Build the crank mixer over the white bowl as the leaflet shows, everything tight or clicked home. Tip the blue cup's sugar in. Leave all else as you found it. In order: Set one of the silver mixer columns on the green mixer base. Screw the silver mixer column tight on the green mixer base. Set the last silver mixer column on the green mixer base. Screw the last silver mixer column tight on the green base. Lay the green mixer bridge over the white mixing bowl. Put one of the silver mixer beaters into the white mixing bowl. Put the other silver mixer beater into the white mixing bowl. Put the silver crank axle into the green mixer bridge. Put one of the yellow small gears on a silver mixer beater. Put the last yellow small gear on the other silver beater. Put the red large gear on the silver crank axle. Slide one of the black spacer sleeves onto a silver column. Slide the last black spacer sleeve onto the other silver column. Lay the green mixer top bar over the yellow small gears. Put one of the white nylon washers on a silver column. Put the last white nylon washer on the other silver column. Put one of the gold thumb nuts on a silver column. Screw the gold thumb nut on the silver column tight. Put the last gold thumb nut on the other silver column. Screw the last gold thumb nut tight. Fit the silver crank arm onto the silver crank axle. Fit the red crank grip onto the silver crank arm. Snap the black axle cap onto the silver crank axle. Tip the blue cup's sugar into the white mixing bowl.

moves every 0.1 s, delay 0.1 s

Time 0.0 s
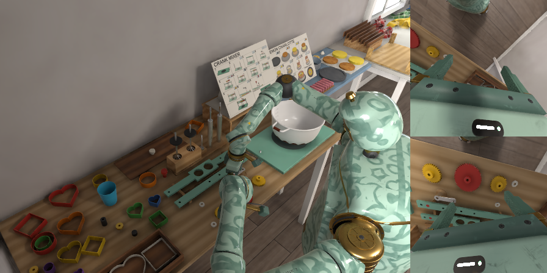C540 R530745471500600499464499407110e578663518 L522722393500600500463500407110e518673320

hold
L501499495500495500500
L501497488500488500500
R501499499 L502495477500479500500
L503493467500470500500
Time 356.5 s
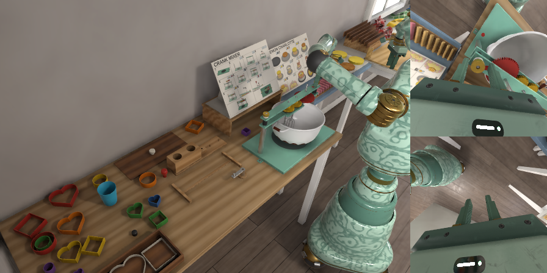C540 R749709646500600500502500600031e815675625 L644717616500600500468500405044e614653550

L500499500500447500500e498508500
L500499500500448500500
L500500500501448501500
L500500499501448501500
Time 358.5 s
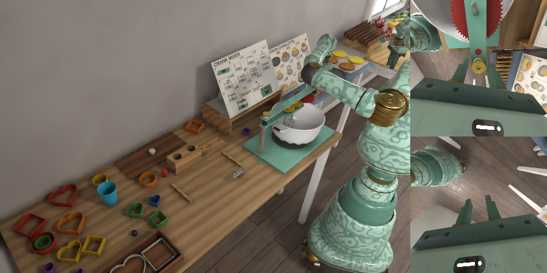C540 R749709646500600500502500600031e815675625 L644717616500600500446500584044e612667551

L500499499500452500460
L501500499500470500460
L500500500500490500473
L500500500
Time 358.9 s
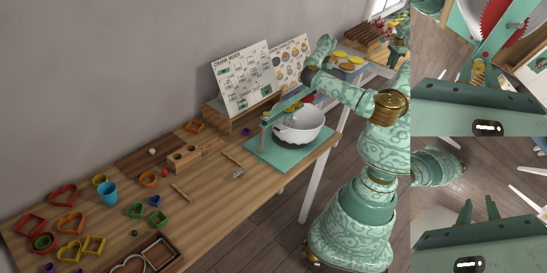C540 R749709646500600500502500600031e815675625 L644717615500600500410500543027e612671551

L500500500500504500500
L500500500500523500500
L500500500500543500500
L500500500500551500500
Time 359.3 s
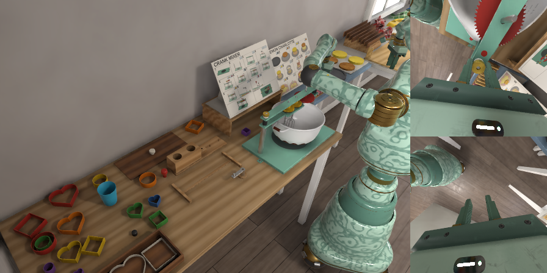C540 R749709646500600500502500600031e815675625 L643717616500600500422500562027e612670551

L501500499500552500500e500493500
L501500499500552500500
L501500499500553500500
L501500499500553500500
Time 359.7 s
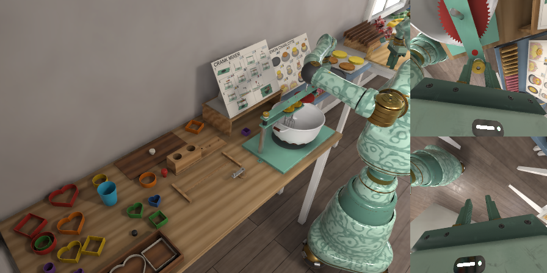C540 R749710646500600500502500600031e815675625 L643717616500600500490500599027e612666551

L501500498499553500500
L501500498499553500500
L501500498500552500500
L501500497500552500500
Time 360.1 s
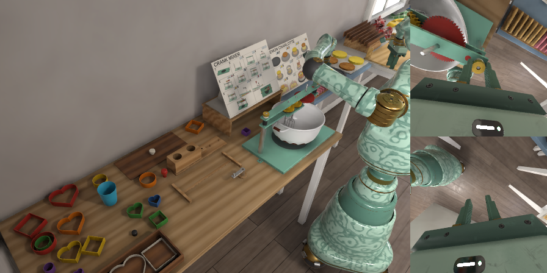C540 R749710646500600500502500600031e815675625 L644717616500600500565500576027e612662550

L501500497499553500500
L500500497499552500500
L500500497499552500500e501497500
L500500497499553500500
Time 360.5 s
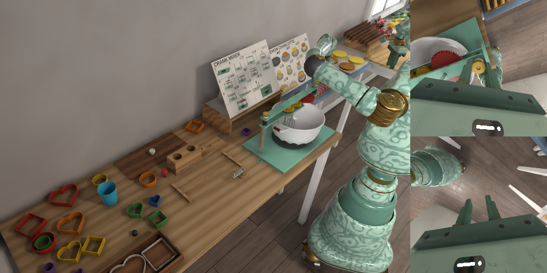C540 R749710646500600500502500600031e815675625 L644717616500600501599500516027e613658550

L499500497499552500500
L499500497499552501500
L499500497500553501500
L499499497499553500500
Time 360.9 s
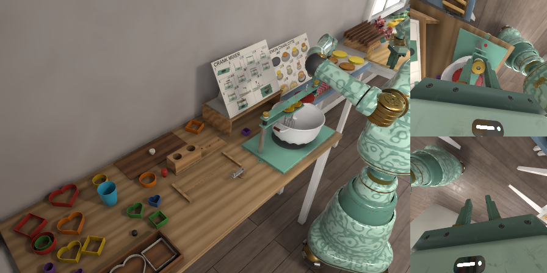C540 R749710646500600500502500600031e815675625 L644717616500600500573500432027e614656550

L498499497499552500500
L498499497500552500500
L498499498500552501500
L498499498499552501500
